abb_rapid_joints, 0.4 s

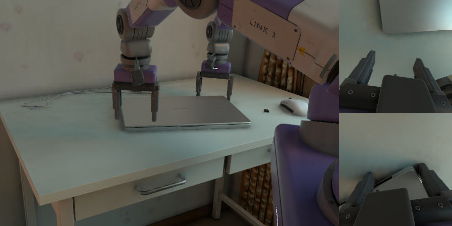R joints 43 43 -21 74 4 48 29, 327 -619 12, 0 0 -100, -100 -4 0, 94. L joints -35 73 8 58 -22 59 -29, 477 -224 69, 2 -12 -99, -98 -18 0, 80. Torso joints 139. Camera 218 560 377, 20 -92 -34, -97 -23 4
T_ROB_R: MoveAbsJ [43.1,42.7,-20.7,74.4,4.1,47.8,29.0], vmax, fine, tool0;
T_ROB_R: g_MoveTo 94.0;
T_ROB_L: MoveAbsJ [-34.9,73.1,8.3,57.8,-22.4,58.6,-28.7], vmax, fine, tool0;
T_ROB_L: g_MoveTo 80.0;
Set_torso [138.9];

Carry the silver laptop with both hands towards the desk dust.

T_ROB_R: MoveAbsJ [40.3,46.7,-19.6,67.6,2.6,51.4,28.1], vmax, fine, tool0;
T_ROB_L: MoveAbsJ [-35.0,80.3,8.5,46.4,-22.2,62.5,-30.9], vmax, fine, tool0;
